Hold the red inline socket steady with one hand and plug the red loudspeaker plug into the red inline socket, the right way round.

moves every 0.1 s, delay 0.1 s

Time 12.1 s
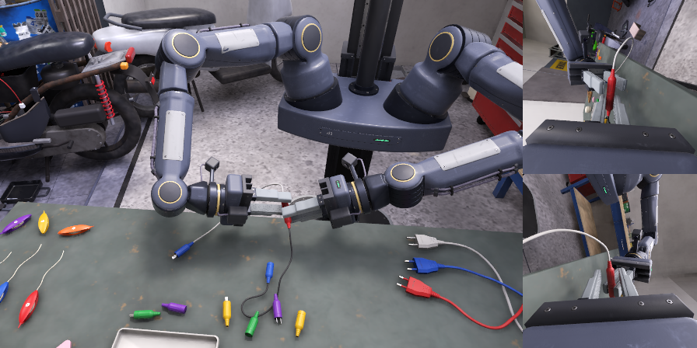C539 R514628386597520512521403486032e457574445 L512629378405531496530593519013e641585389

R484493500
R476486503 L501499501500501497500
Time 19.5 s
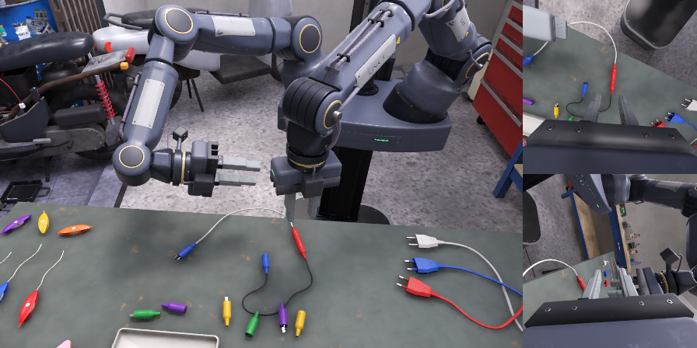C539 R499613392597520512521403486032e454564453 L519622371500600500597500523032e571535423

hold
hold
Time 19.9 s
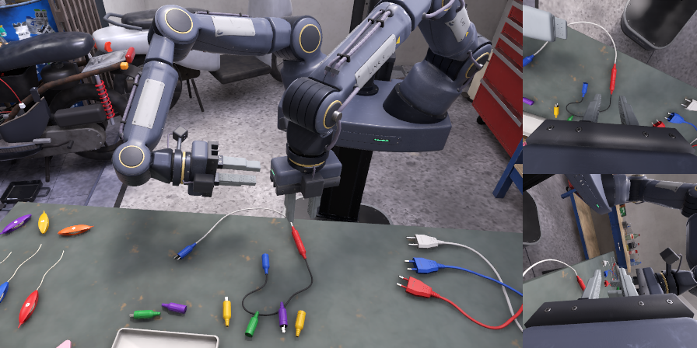C539 R499613392597520512521403486032e454564453 L519622371500600500597500523032e571535423

done
